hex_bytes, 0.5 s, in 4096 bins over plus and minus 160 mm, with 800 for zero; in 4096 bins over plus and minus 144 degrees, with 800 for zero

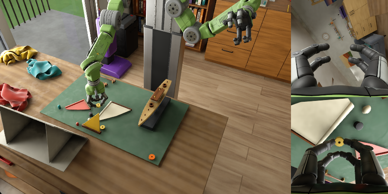R -250 889 889, -2 100 6, -95 0 -32, 17, tips 18 -16 145, 18 17 145, -18 5 141, -18 -5 141. L 360 443 828, -45 10 -89, 48 86 -15, 46, tips 18 31 131, 18 -31 131, -18 -31 131, -18 31 131. Base. Camera 935, 1 69 72, 100 -1 0

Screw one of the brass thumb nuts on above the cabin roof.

92D36C4B77F6801784FBA7FF7F280280081B81C8008288208007E580F7FC7FE7FB800800800A28800800800800800800800800800800800800800800800
